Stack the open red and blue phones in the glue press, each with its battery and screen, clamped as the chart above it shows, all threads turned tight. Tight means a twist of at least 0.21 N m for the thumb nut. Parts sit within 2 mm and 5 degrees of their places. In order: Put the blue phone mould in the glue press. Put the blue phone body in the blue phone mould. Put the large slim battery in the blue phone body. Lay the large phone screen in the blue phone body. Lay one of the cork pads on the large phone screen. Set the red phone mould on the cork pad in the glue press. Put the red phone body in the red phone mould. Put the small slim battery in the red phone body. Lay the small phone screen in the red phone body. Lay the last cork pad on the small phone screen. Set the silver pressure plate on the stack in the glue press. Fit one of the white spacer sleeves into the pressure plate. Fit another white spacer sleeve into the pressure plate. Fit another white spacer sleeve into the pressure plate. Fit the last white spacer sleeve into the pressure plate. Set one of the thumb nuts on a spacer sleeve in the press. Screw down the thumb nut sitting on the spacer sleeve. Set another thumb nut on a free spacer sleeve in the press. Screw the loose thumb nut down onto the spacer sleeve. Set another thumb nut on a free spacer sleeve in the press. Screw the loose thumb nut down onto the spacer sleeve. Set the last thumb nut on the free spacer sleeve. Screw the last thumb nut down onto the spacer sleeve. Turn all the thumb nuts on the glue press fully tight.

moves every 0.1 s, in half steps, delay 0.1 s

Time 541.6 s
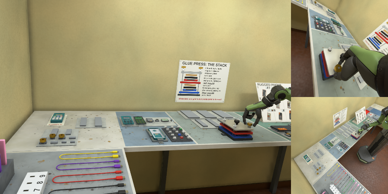C513 R656597545498600501413498550018t515524624i515570625m506543574r490540566e752548524

hold
hold
hold
R527500501
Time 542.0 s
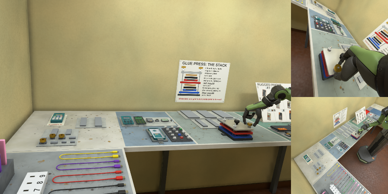C513 R656597546498600501413498550019t515524624i515570625m506543574r490540566e752548524

R542500510
R503500527503502501500
R451500533504502500500
R431498498500500500500
